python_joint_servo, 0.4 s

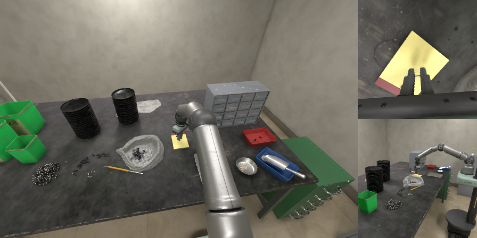R joints 3 66 7 60 -3 58 -42, 706 12 43, -5 6 -100, -68 73 8, 11. Torso joints 527. Base. Camera 17 136 789, 76 -13 -64, -17 -99 0
arm.servo_j([0.060, 1.143, 0.119, 1.042, -0.056, 1.012, -0.726])
arm.gripper.move(0.011)
torso.move(0.527)
base.move(0.000, 0.000, 0.000)

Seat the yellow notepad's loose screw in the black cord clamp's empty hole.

arm.servo_j([0.120, 1.093, 0.228, 1.179, -0.250, 0.916, -1.303])
arm.gripper.move(0.009)
